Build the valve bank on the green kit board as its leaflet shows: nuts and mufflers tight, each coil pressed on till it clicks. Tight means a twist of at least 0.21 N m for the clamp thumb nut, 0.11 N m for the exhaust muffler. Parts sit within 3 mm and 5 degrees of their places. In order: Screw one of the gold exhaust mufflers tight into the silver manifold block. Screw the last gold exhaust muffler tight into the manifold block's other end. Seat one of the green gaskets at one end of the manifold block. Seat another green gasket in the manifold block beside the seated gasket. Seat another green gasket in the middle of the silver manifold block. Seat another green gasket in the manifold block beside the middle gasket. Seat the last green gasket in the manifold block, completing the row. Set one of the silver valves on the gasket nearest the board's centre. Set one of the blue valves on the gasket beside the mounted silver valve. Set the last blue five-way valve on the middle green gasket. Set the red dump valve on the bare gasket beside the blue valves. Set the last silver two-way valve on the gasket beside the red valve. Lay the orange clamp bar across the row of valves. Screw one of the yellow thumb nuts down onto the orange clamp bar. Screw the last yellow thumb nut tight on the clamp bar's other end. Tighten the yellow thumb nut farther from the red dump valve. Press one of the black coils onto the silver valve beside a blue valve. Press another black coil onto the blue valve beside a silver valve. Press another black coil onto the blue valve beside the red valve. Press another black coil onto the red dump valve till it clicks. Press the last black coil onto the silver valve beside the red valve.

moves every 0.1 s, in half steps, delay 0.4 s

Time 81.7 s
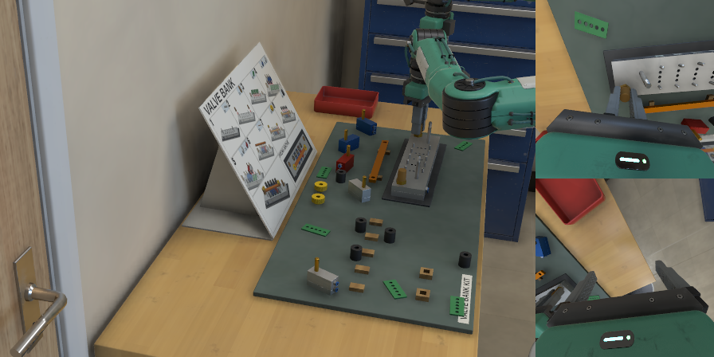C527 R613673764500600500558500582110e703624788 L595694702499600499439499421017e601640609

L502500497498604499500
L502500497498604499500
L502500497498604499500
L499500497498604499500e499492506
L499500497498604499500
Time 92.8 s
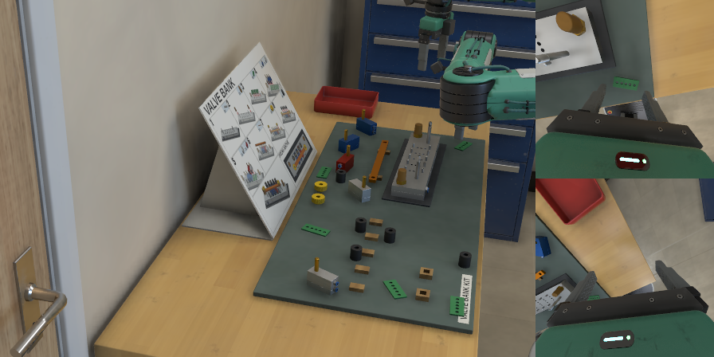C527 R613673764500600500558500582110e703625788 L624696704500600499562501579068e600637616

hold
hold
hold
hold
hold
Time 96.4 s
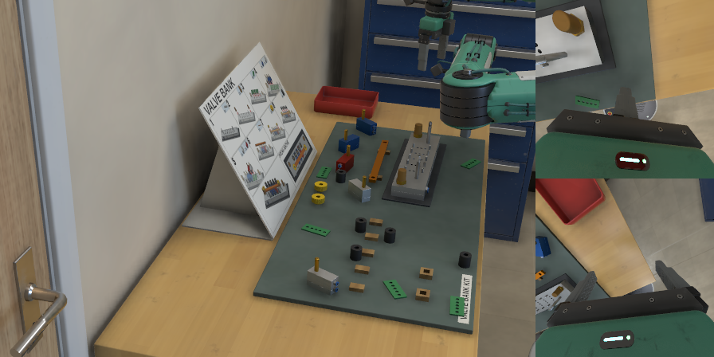C527 R613673764500600500558500582110e703625788 L624697704500600500562500579000e600638615

L500498427498506499500
L502500455
L501502478500502500500
hold
L503500499
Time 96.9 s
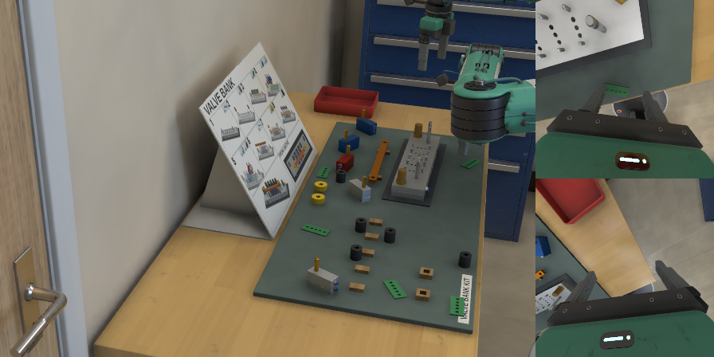C527 R613672763500600500558500582110e703625788 L623697683500600500567500574068e601636596

hold
hold
hold
L503504502
L503512504
L503522504500502500500
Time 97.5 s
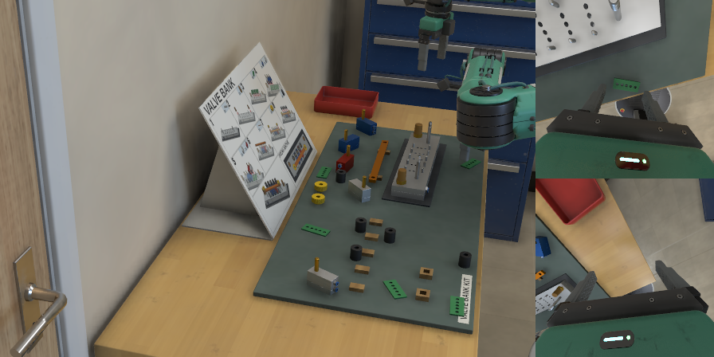C527 R613673764500600500558500582110e703625788 L623697679500600500568500573068e603636589

L503528504
L503526504
L502516501
L502506501
hold
hold
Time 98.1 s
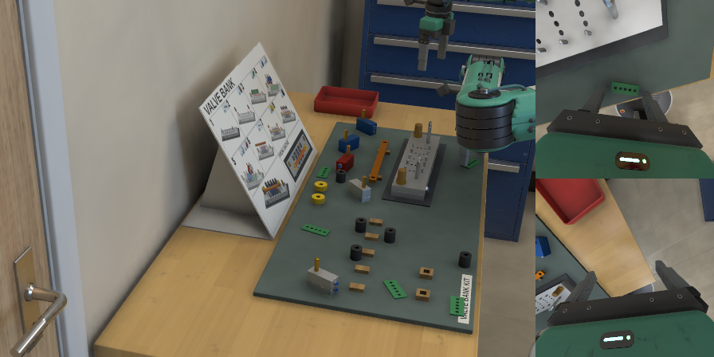C527 R613673764500600500558500582110e703625788 L623702680500600500569500573068e603638590

L503502499500500500460
L503502499500500500460
L503502499500500500460
L503502499500500500490
L503500499500500500490
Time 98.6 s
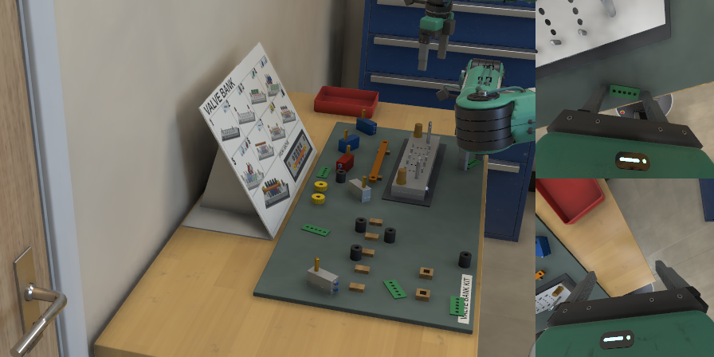C527 R613673764500600500558500582110e703625788 L623704680500600499569501573068e603639591

L503494499498500499490
L503484499
L500466500
L500456500
L503468499
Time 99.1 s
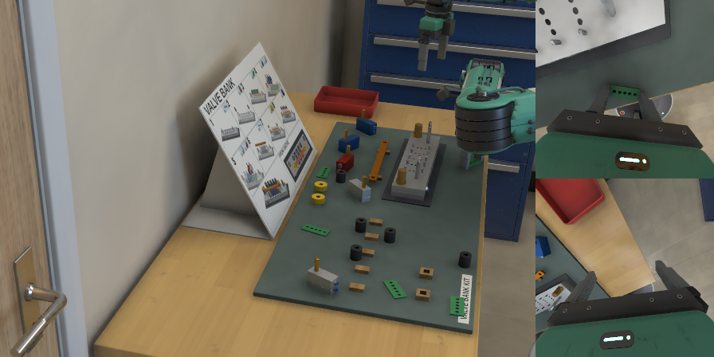C527 R613673764500600500558500582110e703625788 L624704680500600500569501573053e603639591

hold
hold
hold
hold
L501482498502496501500
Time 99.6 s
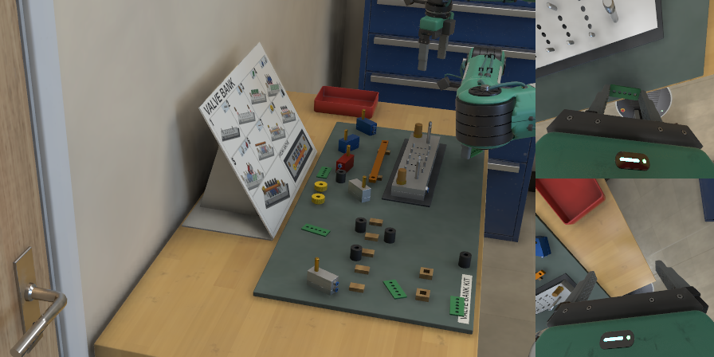C527 R613672763500600500558500582110e703625788 L623697680500600499569501573053e603637590

L494470494502486501500
L476470482500458500500
L458478472500430500500e509488464
L447484464500416500500e512486454
L444490462500414500500
L444494462499414502500
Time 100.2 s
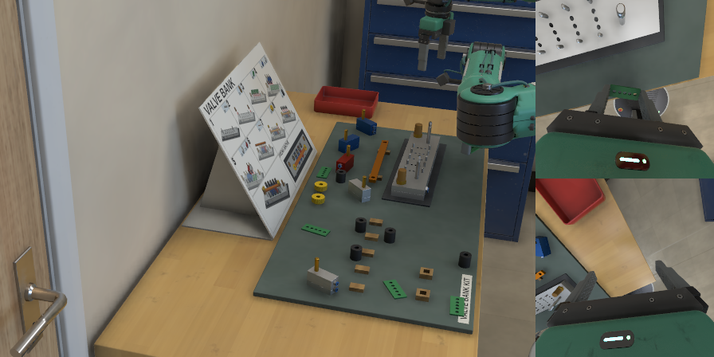C527 R613673764500600500558500582110e703625788 L622693679500600500563500578053e603635589

L444494462499412502500
L446496461499412502500
L445494460500412500500
L444494462500412500500e513494468
L444494462499412502500e511494476
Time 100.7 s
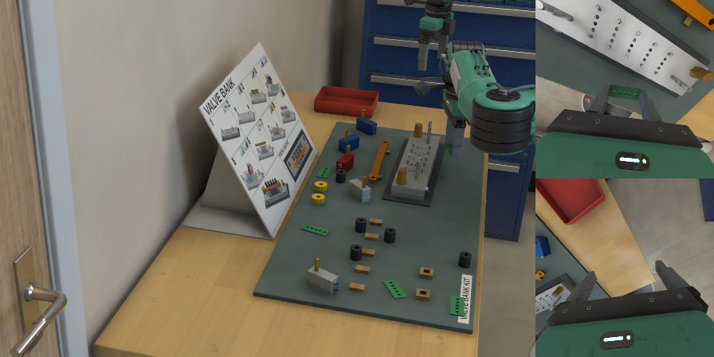C527 R613673763500600500558500582110e703625788 L607691669500600500490500600053e606633577

L445496463499414502500e511498476
L451500466501422503500e510498478
L464508475502444501500
L480512487500470500500
L494508494499488502500
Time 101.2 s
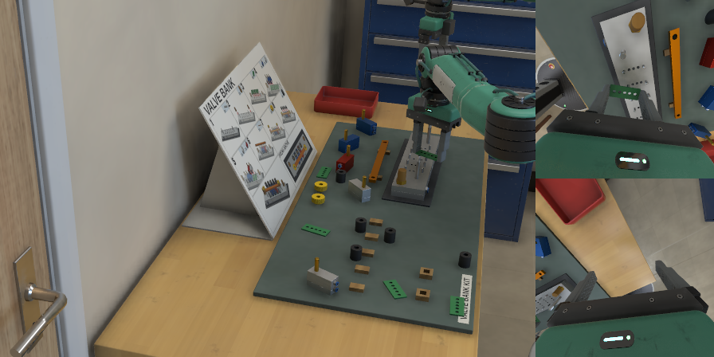C527 R613673763500600500558500582110e703625788 L592690658499600500421500561053e610632568

L501504498499496502500
hold
hold
hold
hold
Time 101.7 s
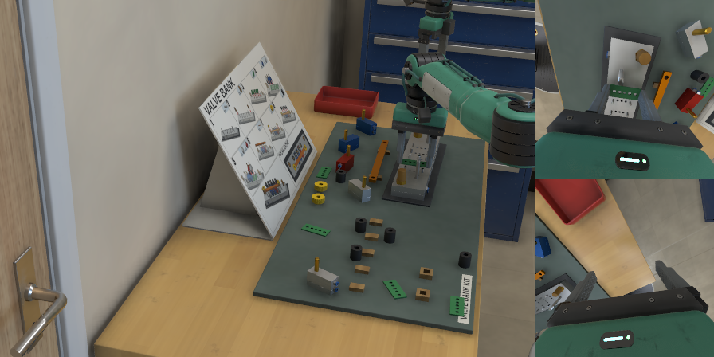C527 R613673764500600500558500582110e703626788 L585692653499600500404499529053e612633564

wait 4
L503500502
L505504503
L505506503
L503508502
L502514501
L502518501
L502514501
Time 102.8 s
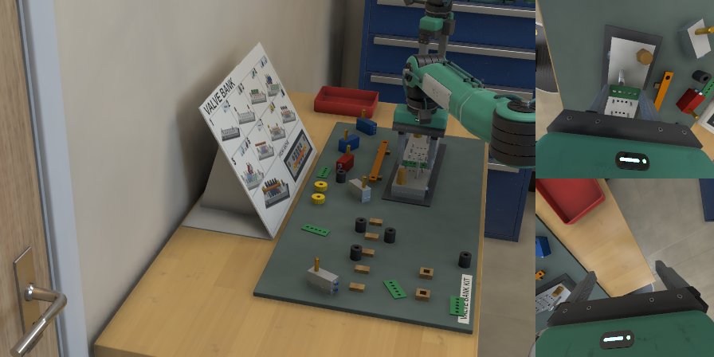C527 R613673763500600500558500582110e703626788 L585693653499600500404499529053e612633565

hold
hold
L503500499500500500515
hold
hold
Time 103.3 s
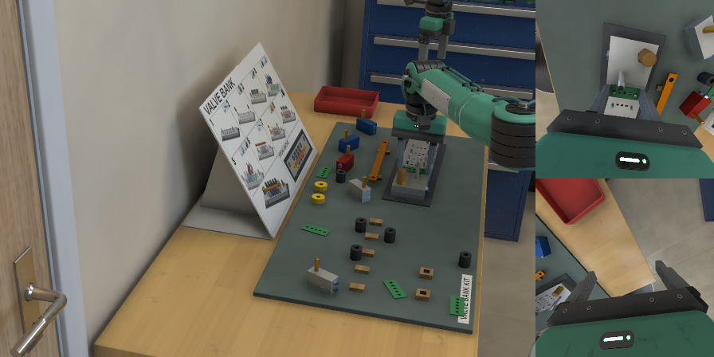C527 R613673763500600500558500582110e703626788 L585696654499600500404499529053e612634565

hold
L503490499501500503500
L503474499
L502442501
L502408501500502500500
L485406485500504500500
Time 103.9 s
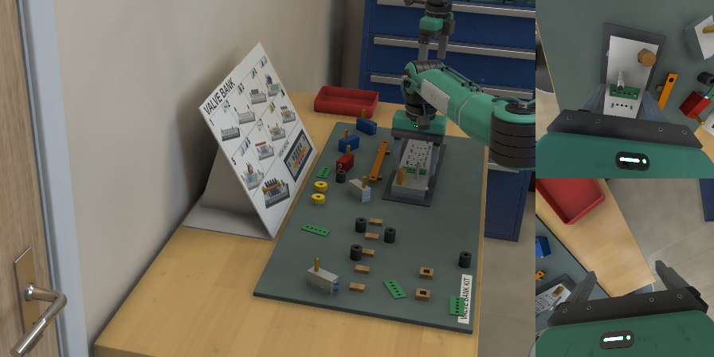C527 R613673764500600500558500582110e703626788 L585696654499600500404499529068e612634565

L457432458500506500500
L433472435500508500500e513490473
L423506425498508499500e515496474
L419524423500508500500e513502477
L419528420500508500500
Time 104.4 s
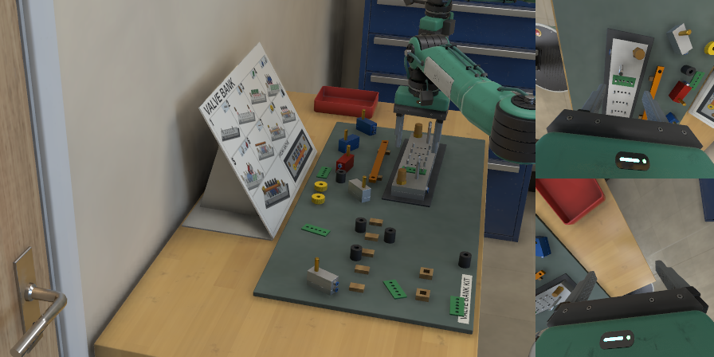C527 R613673764500600500558500582110e703626788 L584681653498600500405498531068e612630564

L419528420500508500500
L419528420499508502500
L419530420499510502500
L418528422499510502500
L418528422499508502500
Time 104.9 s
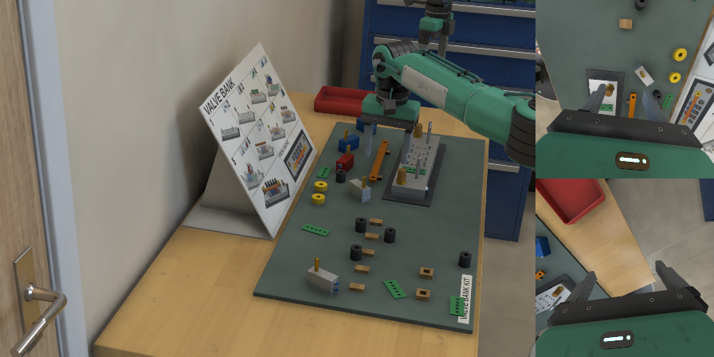C527 R613673763500600500558500582110e703626788 L564681633500600501407500538068e617629556

L419526423499508502500e485502523
L429528430499508502500
L442526447499506502500
L466524467
L486518488
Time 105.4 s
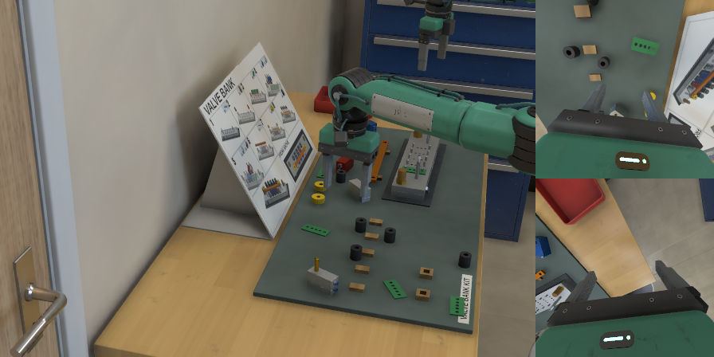C527 R613673763500600500558500582110e703626788 L541690611500600501411500545068e617632556

L498510499
hold
hold
hold
hold
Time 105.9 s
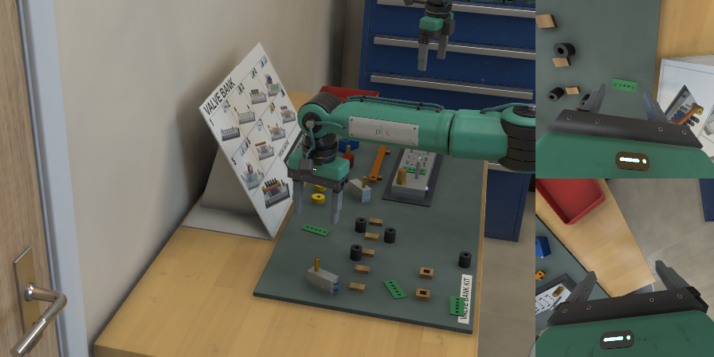C527 R613673763500600500558500582110e703626788 L529697599501600500413500549068e614634561

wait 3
L504496500
hold
L503496502
hold
hold
L504502500
L504510500
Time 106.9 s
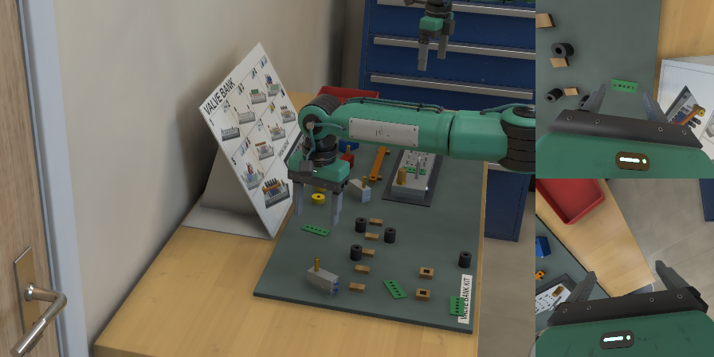C527 R613673764500600500558500582110e703626788 L529697599500600500413500549068e614634561

L504522500500502500500
L504528500
L504524500
L503516499
hold
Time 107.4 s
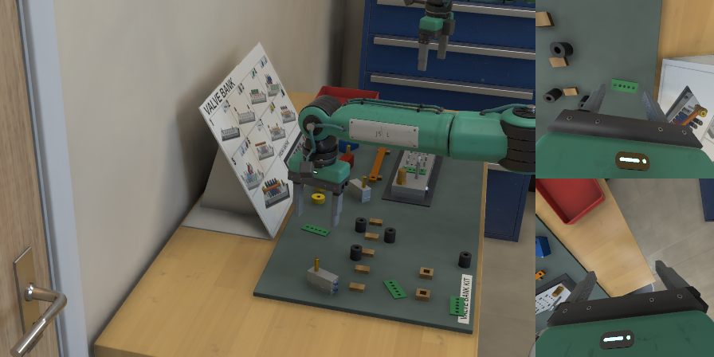C527 R613673764500600500558500582110e703626788 L529698599500600500413500549068e614634561

L503500499
hold
hold
L503500499500500500460
L503500499500500500460
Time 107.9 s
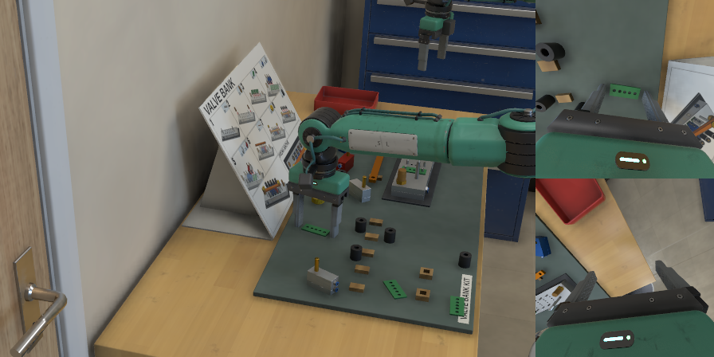C527 R613673763500600500558500582110e703626788 L529704599500600500413500550068e614636562

L503500499500500500460
L503500502500500500490
L502496501500500500490
L502488501500500500490
L503474499
L504456500
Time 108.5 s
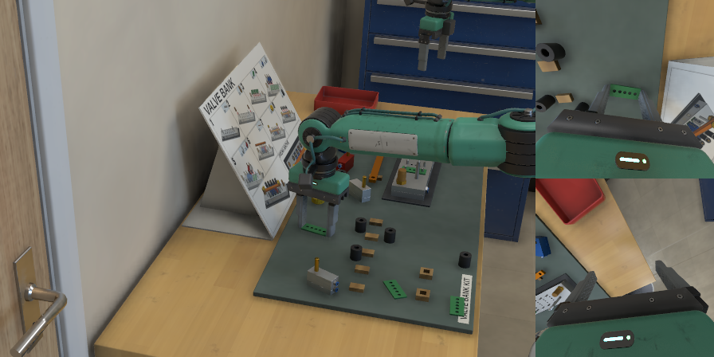C527 R613673764500600500558500582110e703626788 L529704599500600500413500550053e614636562

L504458500
L503476502
L502492501
hold
hold
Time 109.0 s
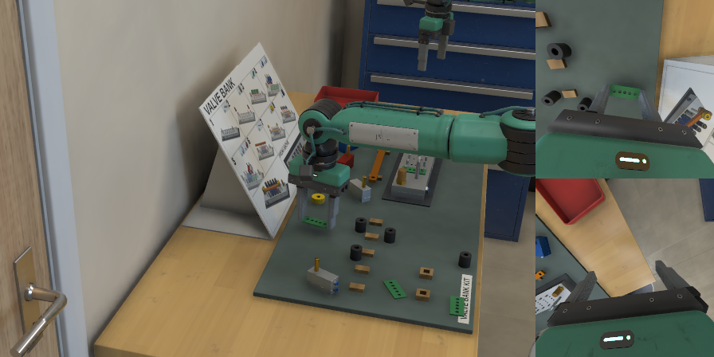C527 R613673763500600500558500582110e703626788 L529698599500600500413500549053e614635561

L516490513499498502500
L532482529
L555474554500494500500e507488488
L573470575501492498500e511486485
L585466586500492500500
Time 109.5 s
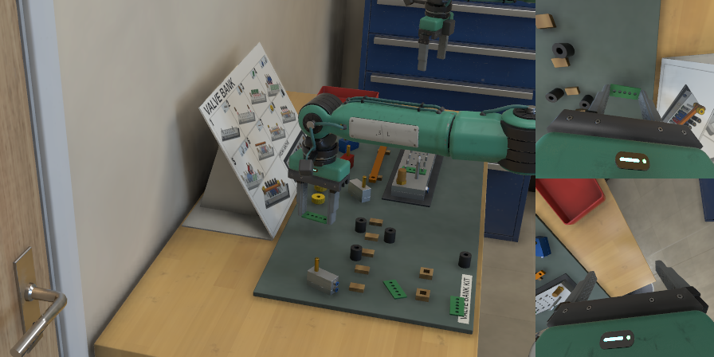C527 R613673763500600500558500582110e703626788 L529697599500600500413500549053e614634561

L588466588500492500500
L586464587501490498500
L585466589501490498500
L587466590501492498500
L587466590500492500500e482488524
